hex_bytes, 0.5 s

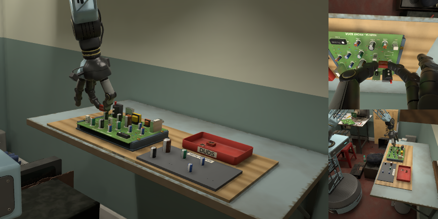R -199 303 1152, 18 96 20, -78 1 63, 22, tips 0 -25 176, 30 99 175, 0 21 178, -30 95 176. Base. Camera 1213, 2 26 97, 100 -8 0

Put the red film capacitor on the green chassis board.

7FC8CE82D800800800F32800800800800800800800800800800800800800800800
